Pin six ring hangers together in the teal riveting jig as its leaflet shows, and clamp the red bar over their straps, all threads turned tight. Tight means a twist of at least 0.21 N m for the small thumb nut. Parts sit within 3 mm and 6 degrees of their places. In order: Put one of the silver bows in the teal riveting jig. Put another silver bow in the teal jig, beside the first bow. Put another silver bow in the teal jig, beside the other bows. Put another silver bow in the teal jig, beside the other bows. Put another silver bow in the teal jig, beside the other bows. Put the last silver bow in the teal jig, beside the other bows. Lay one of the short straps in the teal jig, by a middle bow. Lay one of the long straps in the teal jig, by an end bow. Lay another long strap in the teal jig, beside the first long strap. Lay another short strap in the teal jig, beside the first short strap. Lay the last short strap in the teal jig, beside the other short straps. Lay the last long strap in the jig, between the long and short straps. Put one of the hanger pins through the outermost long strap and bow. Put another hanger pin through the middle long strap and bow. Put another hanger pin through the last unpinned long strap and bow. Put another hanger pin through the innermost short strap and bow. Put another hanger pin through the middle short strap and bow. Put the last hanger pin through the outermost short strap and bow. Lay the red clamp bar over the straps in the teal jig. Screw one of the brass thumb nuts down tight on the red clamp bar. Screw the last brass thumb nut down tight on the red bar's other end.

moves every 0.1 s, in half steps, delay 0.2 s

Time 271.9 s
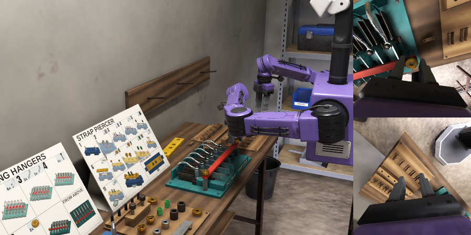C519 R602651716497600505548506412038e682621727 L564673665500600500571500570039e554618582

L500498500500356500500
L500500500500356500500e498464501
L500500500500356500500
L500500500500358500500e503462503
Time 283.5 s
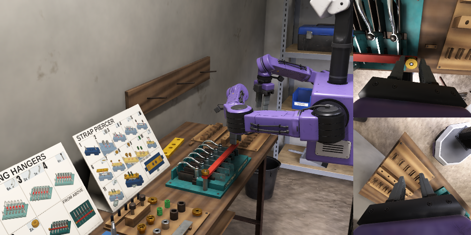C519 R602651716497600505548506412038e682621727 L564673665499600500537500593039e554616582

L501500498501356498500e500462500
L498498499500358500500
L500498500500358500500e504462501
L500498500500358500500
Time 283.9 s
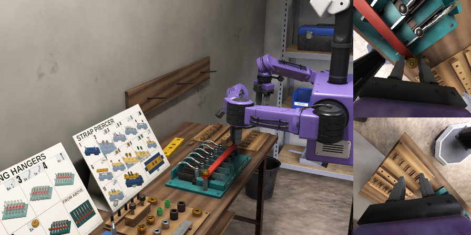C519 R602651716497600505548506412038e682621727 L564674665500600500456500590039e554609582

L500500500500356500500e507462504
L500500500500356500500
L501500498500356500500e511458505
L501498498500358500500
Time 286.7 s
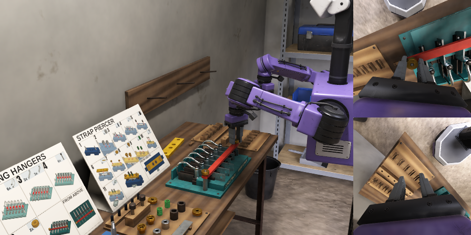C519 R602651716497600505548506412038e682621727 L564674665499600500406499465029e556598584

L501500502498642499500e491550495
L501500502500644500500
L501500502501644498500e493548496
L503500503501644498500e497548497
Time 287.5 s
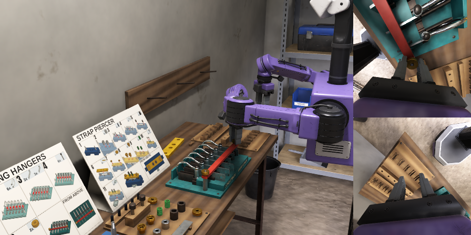C519 R602651716497600505548506412038e682621727 L563674665500600500473500596029e554612582

L504500501500644500500
L504500501500642500500e506540502
L504500501498632499500
L502500501498616499500e508532502
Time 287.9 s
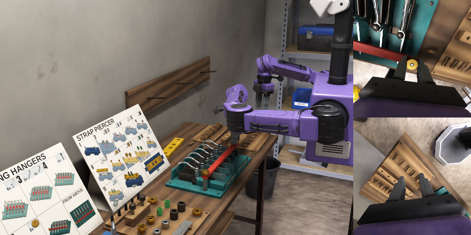C519 R602651716497600505548506412038e682621727 L563674665500600500553500585029e554619581

L502500501500578500500
hold
L502500501500514500500
hold
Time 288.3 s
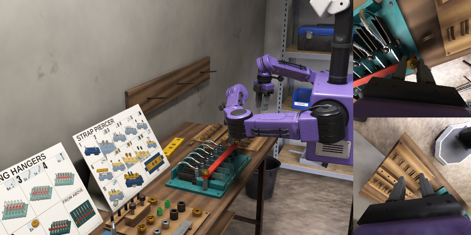C519 R602651716497600505548506412038e682621727 L563674665500600500592500539029e555623582

hold
hold
L502500501500466500510
L502500501500428500509e498484501
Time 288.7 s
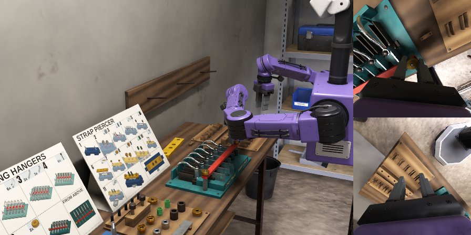C519 R602651716497600505548506412038e682621727 L563674665500600500593500536029e555623582

L502500501500390500500
L501498498500372500500e494468498
L499498498500362500500
L499498498500358500500e496466499
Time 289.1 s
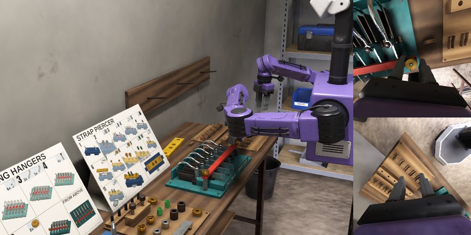C519 R602651716497600505548506412038e682621727 L564674665500600500564500577038e555619582

L500500500500356500500
L500500500500356500500e499464502
L500500500500356500500
L500498500500358500500e503464505
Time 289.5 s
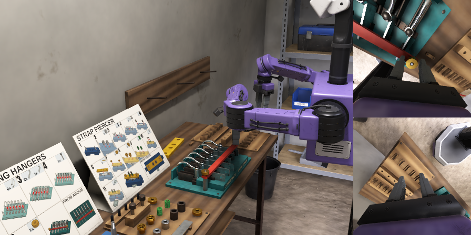C519 R602651716497600505548506412038e682621727 L564674665500600500486500599038e554613582

L500498500500358500500
L500500500500358500500e505464504
L498500499500356500500
L500500500500356500500e509460505
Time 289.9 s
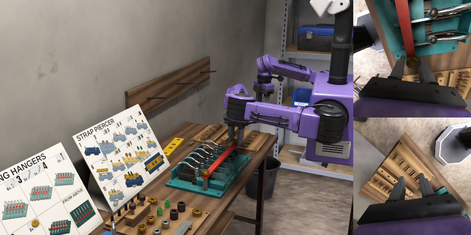C519 R602651716497600505548506412038e682621727 L564674665500600500418500557038e555606583

L500498500500356500500
L500498500500356500500e513460506
L500498500502356501500
L499500498502358501500e515458506
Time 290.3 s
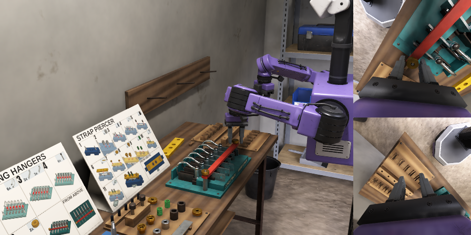C519 R602651716497600505548506412038e682621727 L564674665500600500403500477038e557598584

L501500498500358500500
L501500498501358498500e521460513
L500498500500356500500
L500498500500356500500e525462514
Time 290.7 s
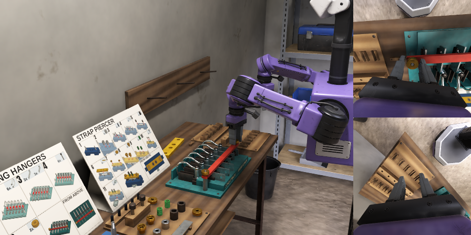C519 R602651716497600505548506412038e682621727 L564674665500600500451500413038e560591586

L500498500500356500500
L500500500502360501500e529464515
L498500499502370501500
L500500500500392500486
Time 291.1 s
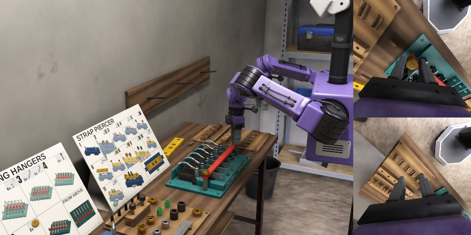C519 R602651716497600505548506412038e682620727 L564674665500600500532500405038e565584589

L500498500500458500500
L500500500500530500500e491510495
L500500500500592500500
L500500500500624500493e464538481
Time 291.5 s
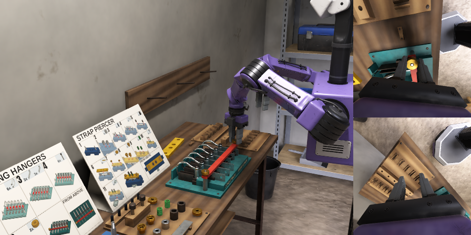C519 R602651716497600505548506412038e682621727 L564674665500600500564500423029e568581590

L500500500500640500504
L500500500500644500500e464544481
L499500502500644500500
L499500502500644500500e471546485
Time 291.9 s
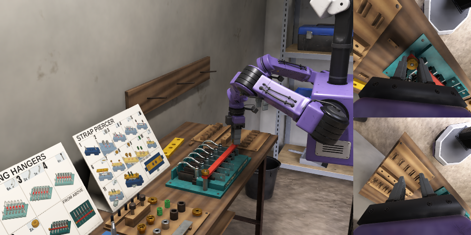C519 R602651716497600505548506412038e682621727 L564674665499600500494500400029e562587587

L499500502501644498500
L499500502500640500500e476550489
L499500502500614500500
L499500502500584500500
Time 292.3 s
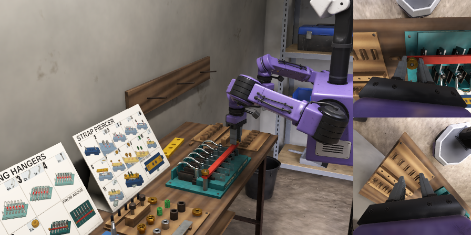C519 R602651716497600505548506412038e682621727 L564674665500600500423500437029e558594585

L501500502500562500500
L501500502500552500500e494520498
L501500502500550500500
L500500500500496500500
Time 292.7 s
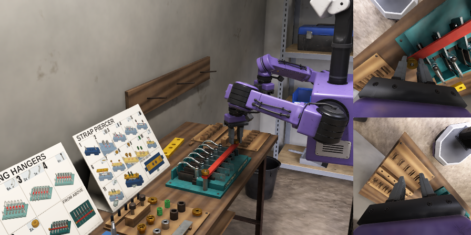C519 R602651716497600505548506412038e682621727 L564674665500600500403500475029e556598584

hold
L500500500500474500500
hold
hold
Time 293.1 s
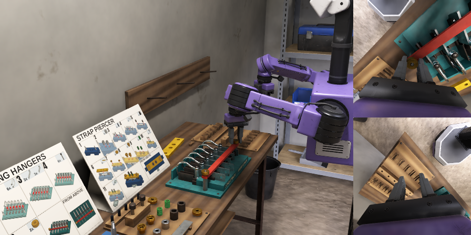C519 R602651716497600505548506412038e682621727 L564674665500600500403500475029e556598584

L500500500500514500490
L500500500500534500500
L500500500500556500500
L500500500500566500500e493524496
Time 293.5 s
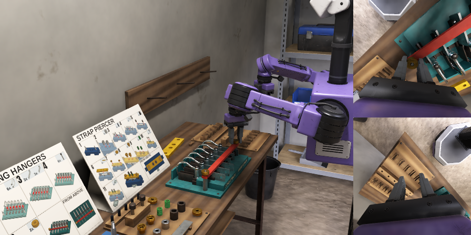C519 R602651716497600505548506412038e682621727 L563674665500600500402500479029e556598584

L500500500500572500500
L500500500500572500500
L500500500500568500500
L500500500500560500500e495518494
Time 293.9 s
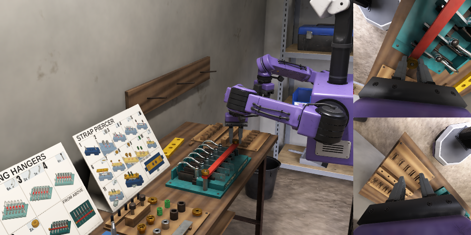C519 R602651716497600505548506412038e682621727 L564674665500600500402500518029e555602583

L500500500500542500500
hold
hold
hold
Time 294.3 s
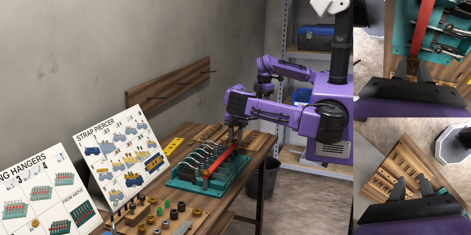C519 R602651716497600505548506412038e682621727 L564674665500600500410500543029e555604583

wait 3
L499502498
hold
hold
L499502498500502500518
hold
hold
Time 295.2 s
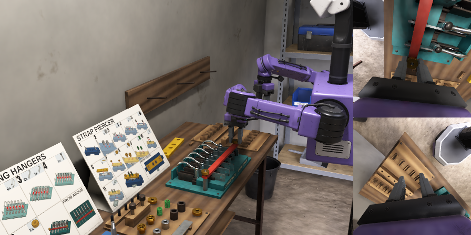C519 R602651716497600505548506412038e682621727 L564674665500600500410500543029e555604583

hold
L500496500
L500480500
L500460500
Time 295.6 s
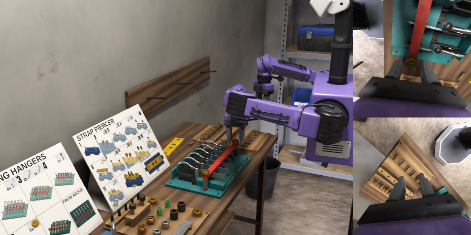C519 R602651716497600505548506412038e682621727 L563674665500600500410500544047e555604582

L500436500e501470496
L500418500e502462492
L500408500e504458493
L500408500e507454496
